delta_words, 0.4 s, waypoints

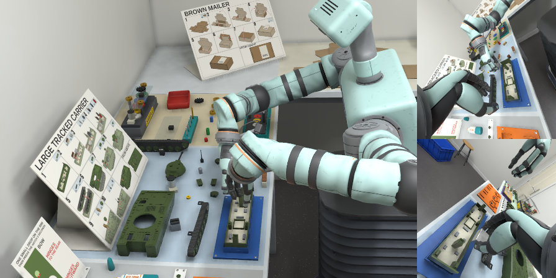R -9 820 1105, 0 100 0, -21 0 -98, 25, tips 13 20 105, 18 57 105, 3 57 105. L 11 715 918, 0 100 0, 40 0 -92, 26, tips 13 -20 104, 18 -59 105, 4 -58 105. Base. Camera 919, -4 52 85, 100 9 0

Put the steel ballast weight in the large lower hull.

R right 12 down 23 near 63 ccw 3 close 15t501520495i499488497m500493498 L right 0 open 1t500500500i500500500m500500500 B500500500
